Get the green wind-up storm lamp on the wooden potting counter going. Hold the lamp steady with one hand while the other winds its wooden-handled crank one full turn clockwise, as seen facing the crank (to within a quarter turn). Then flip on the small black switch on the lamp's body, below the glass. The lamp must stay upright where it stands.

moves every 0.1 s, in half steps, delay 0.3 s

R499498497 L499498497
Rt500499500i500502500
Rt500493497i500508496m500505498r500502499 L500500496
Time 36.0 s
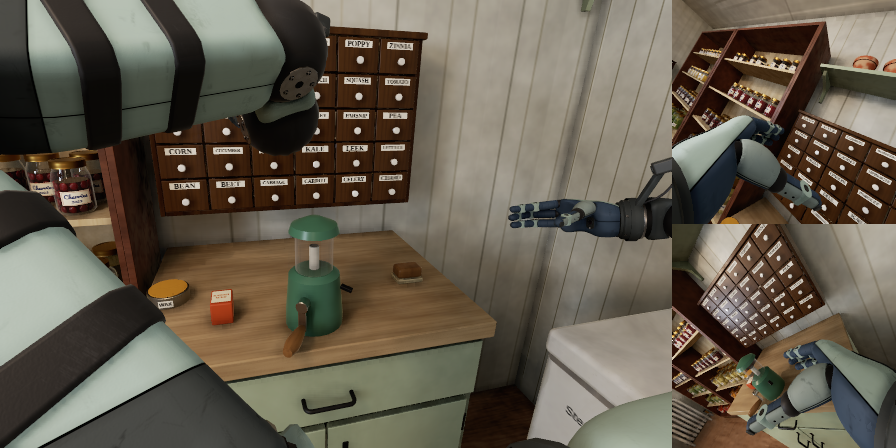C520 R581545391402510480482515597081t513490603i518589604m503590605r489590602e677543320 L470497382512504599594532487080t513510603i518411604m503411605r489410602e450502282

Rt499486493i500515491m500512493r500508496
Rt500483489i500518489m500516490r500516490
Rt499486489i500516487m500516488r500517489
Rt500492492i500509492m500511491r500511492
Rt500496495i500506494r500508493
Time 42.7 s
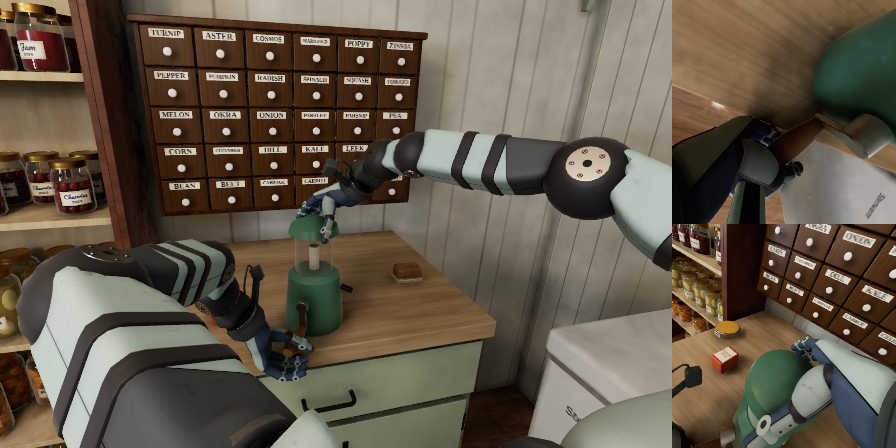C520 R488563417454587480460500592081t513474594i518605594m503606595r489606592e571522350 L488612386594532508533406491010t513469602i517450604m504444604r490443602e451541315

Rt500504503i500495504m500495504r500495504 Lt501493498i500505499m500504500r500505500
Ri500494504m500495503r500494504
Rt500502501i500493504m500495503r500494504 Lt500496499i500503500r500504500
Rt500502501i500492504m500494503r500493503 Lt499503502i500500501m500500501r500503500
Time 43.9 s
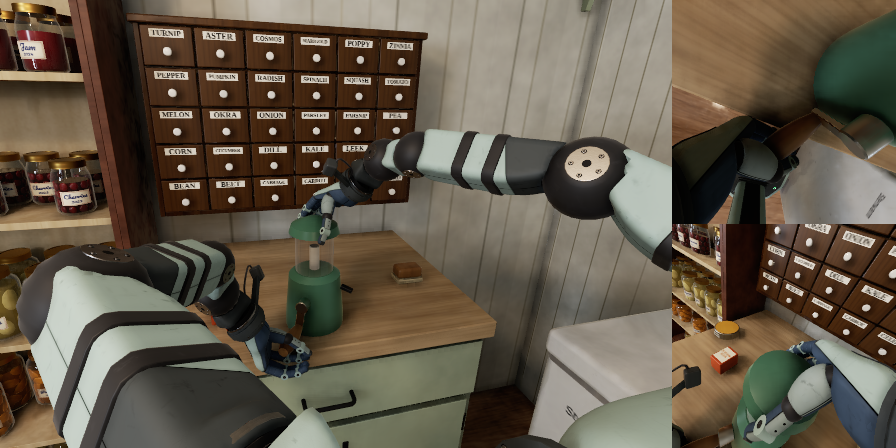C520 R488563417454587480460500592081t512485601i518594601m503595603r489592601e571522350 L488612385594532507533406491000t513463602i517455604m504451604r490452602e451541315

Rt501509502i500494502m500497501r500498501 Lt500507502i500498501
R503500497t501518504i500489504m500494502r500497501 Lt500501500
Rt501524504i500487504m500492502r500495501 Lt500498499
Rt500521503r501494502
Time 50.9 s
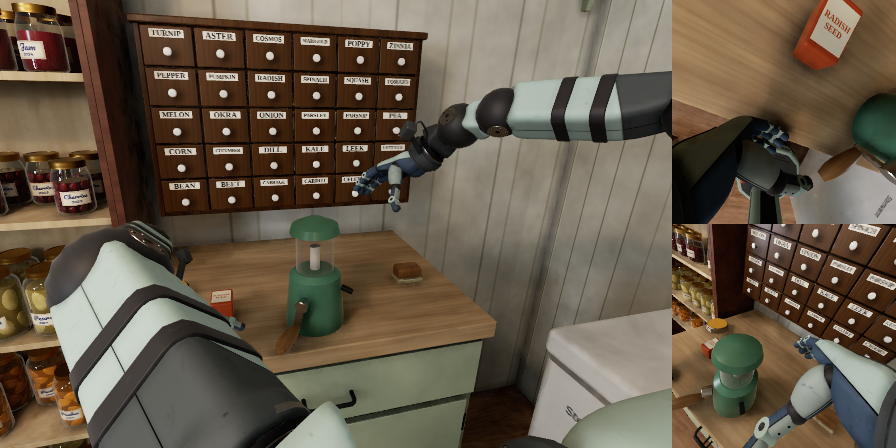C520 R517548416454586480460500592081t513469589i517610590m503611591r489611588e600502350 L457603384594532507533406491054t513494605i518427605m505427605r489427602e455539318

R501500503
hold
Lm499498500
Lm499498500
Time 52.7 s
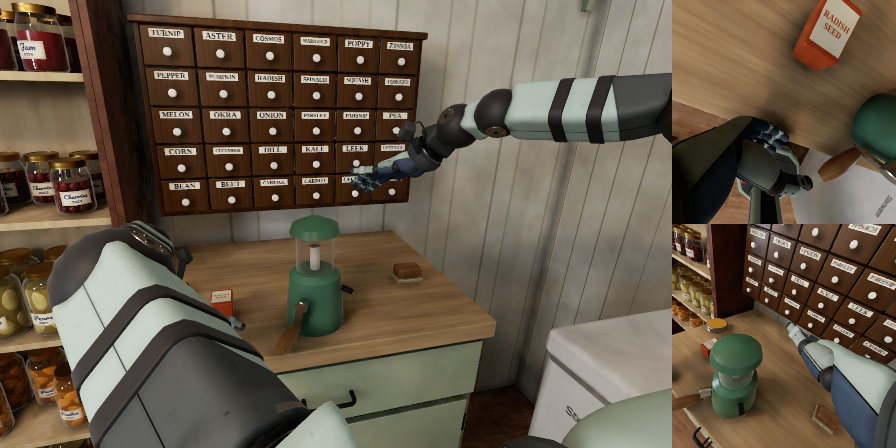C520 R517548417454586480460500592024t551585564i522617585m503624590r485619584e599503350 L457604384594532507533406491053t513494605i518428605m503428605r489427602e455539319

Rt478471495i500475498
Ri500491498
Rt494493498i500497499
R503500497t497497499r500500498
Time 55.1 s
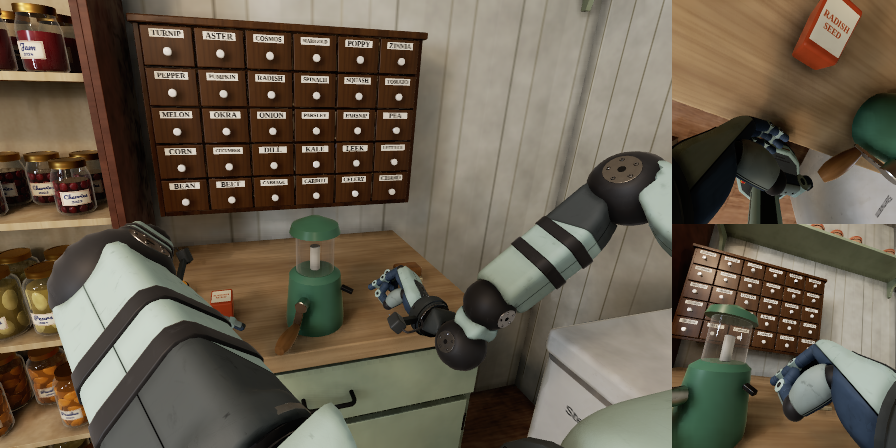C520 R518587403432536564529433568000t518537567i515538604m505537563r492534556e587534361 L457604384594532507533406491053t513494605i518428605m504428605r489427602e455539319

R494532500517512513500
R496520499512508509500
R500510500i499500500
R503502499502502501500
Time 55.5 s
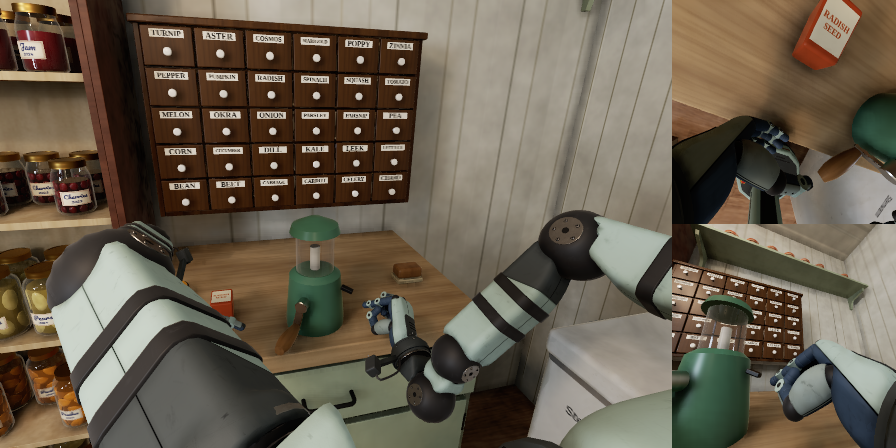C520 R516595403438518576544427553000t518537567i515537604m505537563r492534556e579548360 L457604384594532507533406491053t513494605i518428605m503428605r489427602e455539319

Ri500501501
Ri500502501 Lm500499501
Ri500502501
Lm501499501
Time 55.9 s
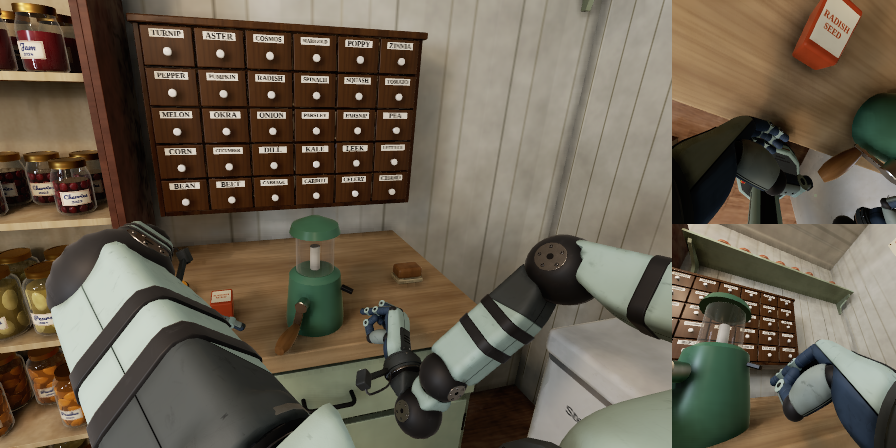C520 R515598403440511579549426547000t518537567i515538604m505537563r492534556e576554358 L457604384594532507533406491053t513494605i518428605m503428605r489427602e455539319

Lm501499500
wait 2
R495490519
R486486537
R478492541
R473500533 Lm500500499
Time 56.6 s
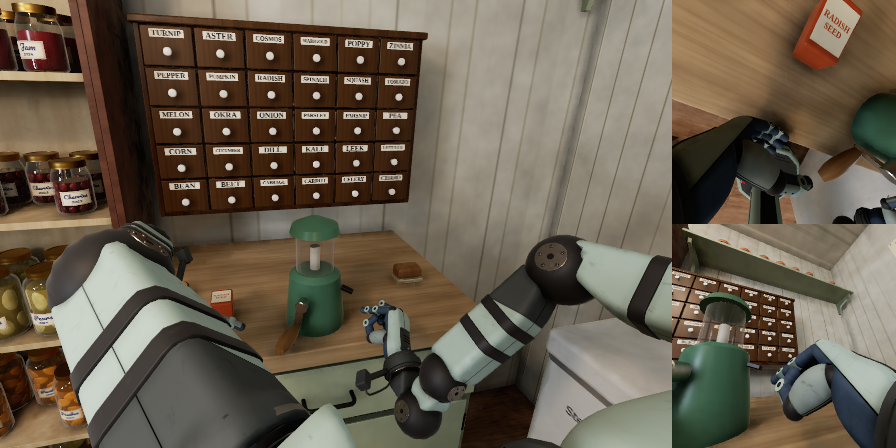C520 R515598405440511579548426547000t518537567i515540605m505537563r492534556e576553358 L457604384594532507533406491053t513494605i518428605m504428606r489427602e455539319

R479498522
R488490510
R497482503
R503474499
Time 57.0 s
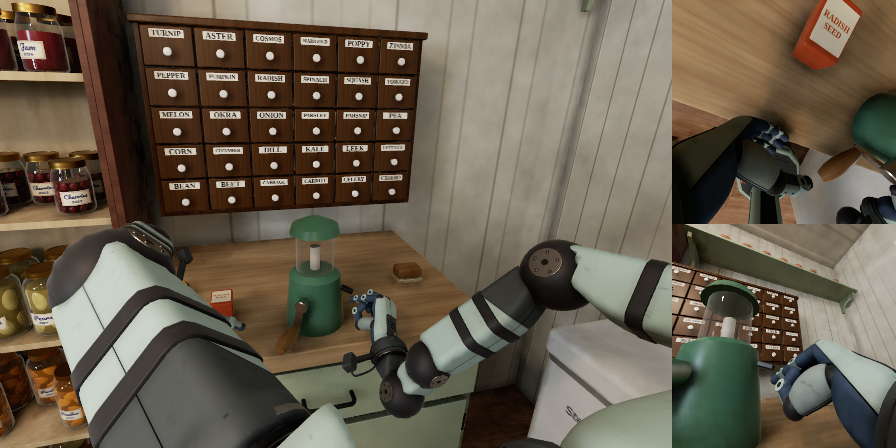C520 R509597412440511579549426547000t518537567i515540605m505537563r492534556e573555356 L457604384594532507533406491053t513494605i518428605m504428605r489427602e455539319

R503472499
R501478498i499502501 Lm500499500
R501488498
hold
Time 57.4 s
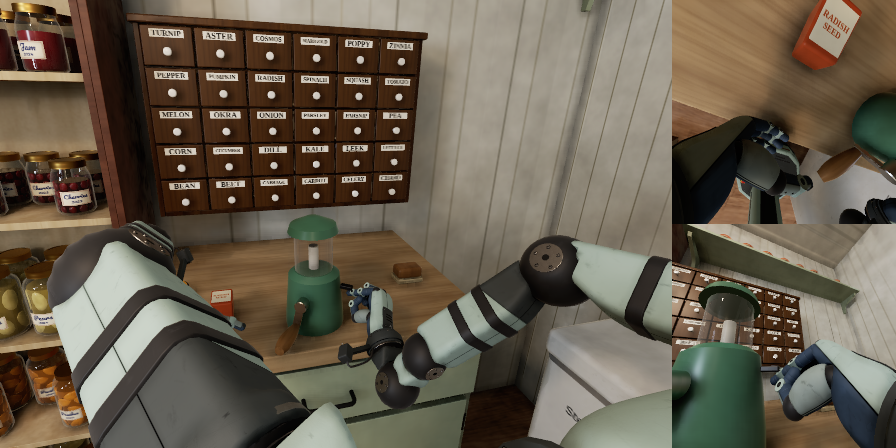C520 R509593413440511579549426547000t518537567i515539604m505537563r492534556e573553357 L457604384594532507533406491053t513494605i518428605m504428605r489427602e455539319

Lm500499501
hold
R506496496
R519494484i499503501
R533494470
R548490456i499504501 Lm499499500
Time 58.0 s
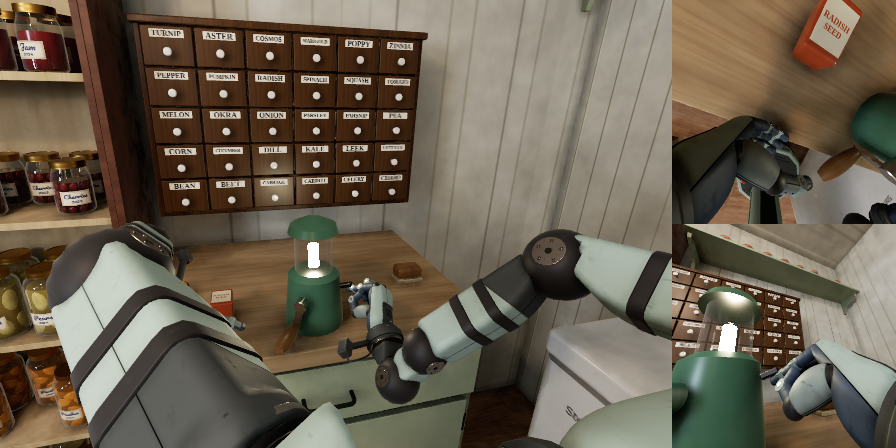C520 R509592413440511579548426547000t518537567i515538604m505537563r492534556e574551357 L457604384594532507533406491053t513494605i518428605m504428606r489427602e455539319

R559488445i500501500
R561484446i500499500
R554482452i500501500
R539484463 Lm501500500
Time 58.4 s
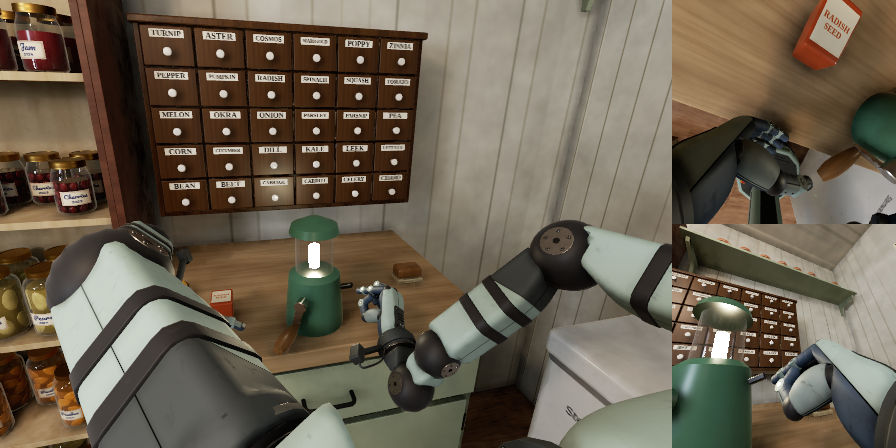C520 R516590405440511579548426547000t518537567i514541605m505537563r492534556e580546360 L457604384594532507533406491053t513494605i518428605m503428606r489427602e455539319

R526488476i500501500
R514492486
hold
hold
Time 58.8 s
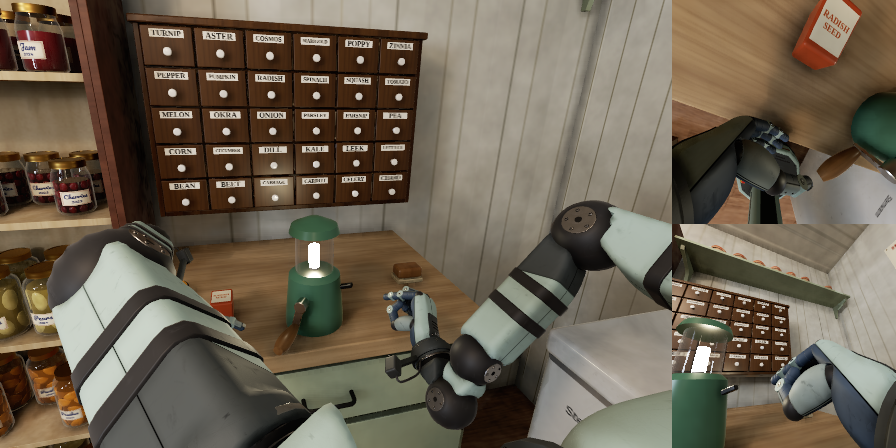C520 R526587396440511579548426547000t518537567i515540604m505537563r492534556e585542362 L457604384594532507533406491053t513494605i518428605m503428606r489427602e455539319

Lm500500499
L504496495t500502500i500498500m500498499r500498500
L504482484t500505500i500494500m500493499r500495500
L502466471t500508500i500491500m500490500r500492500
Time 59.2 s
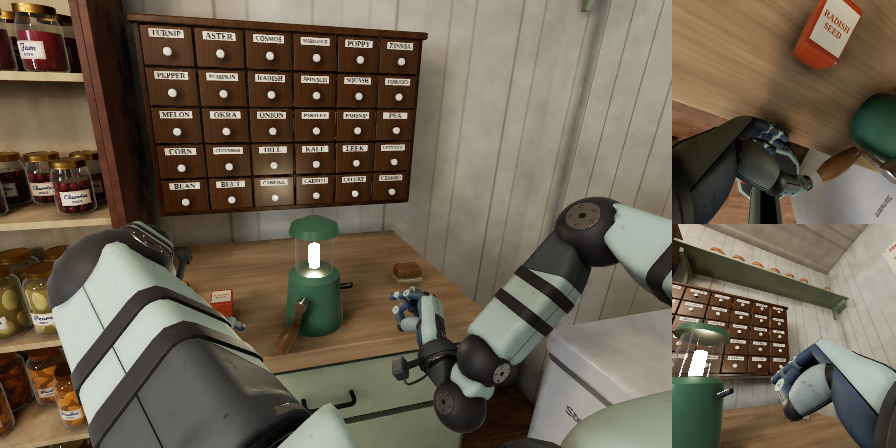C520 R527587395440511579548426547000t518537567i515541604m505537563r492534556e586542362 L457604384594532507533406491053t513494605i518428605m504428605r489427602e455539319

L502452460m500493501
R503498497 L502448456
L503456463
L503470474
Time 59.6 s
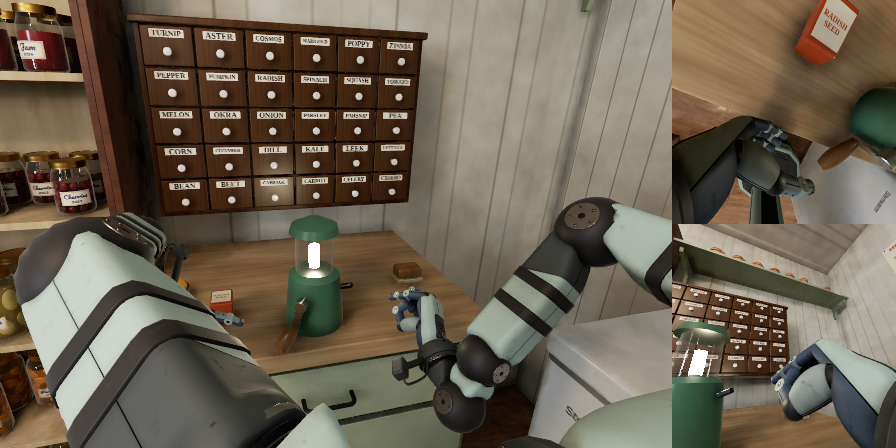C520 R527587396440511579548426547000t518537567i515541604m505537563r492534556e586542362 L457598379594532507533406491068t513500605i518420605m504420605r489420603e451533313

L502484488
hold
hold
R503498499 L503498497
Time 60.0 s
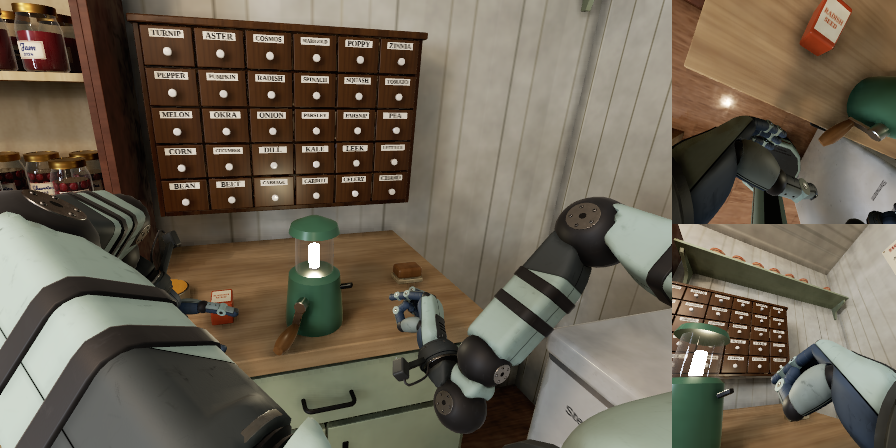C520 R527587395440511579548426547000t518537567i515541604m505537563r492534556e586542362 L457591374594532507533406491070t513502605i518419605m504419606r489419602e448528307

hold
hold
hold
hold
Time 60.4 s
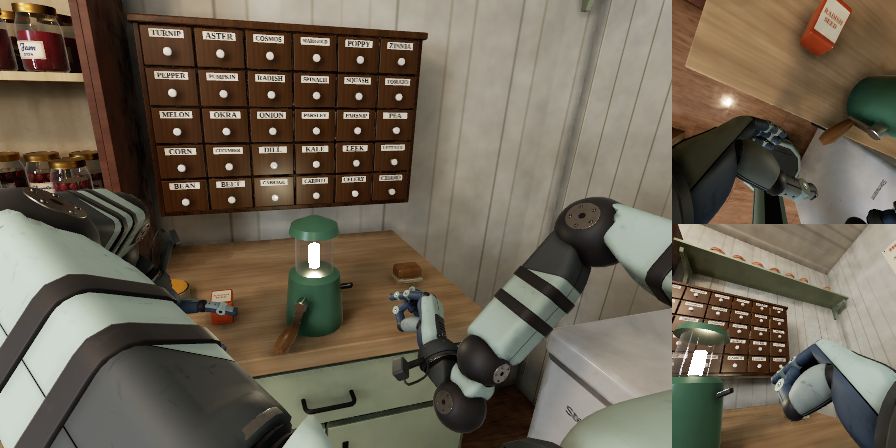C520 R527587396440511579548426547000t518537567i515541604m505537563r492534556e586542362 L457591374594532507533406491070t513502605i518419605m504419606r489419602e448527307

hold
hold
hold
hold
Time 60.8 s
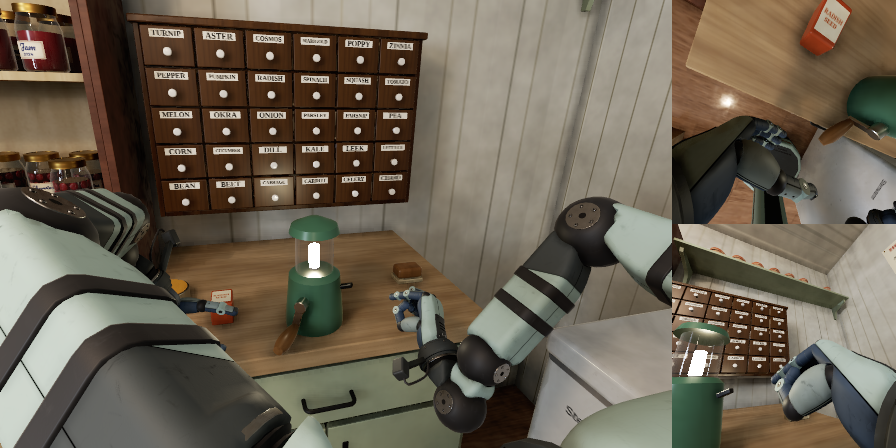C520 R527587396440511579548426547000t518537567i515541604m505537563r492534556e586542362 L457591374594532507533406491070t513502605i518419605m504419606r489419602e448527307

hold
hold
hold
hold
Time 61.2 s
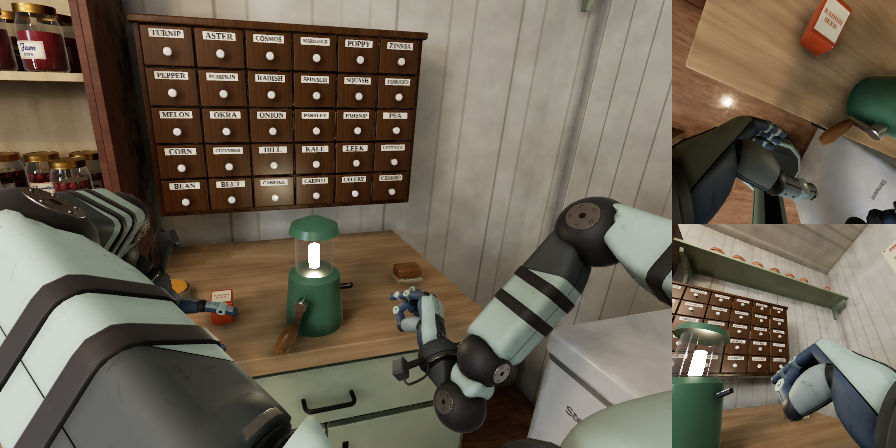C520 R527587396440511579548426547000t518537567i515541604m505537563r492534556e586542362 L457591374594532507533406491070t513502605i518419605m504419606r489419602e448527307

done
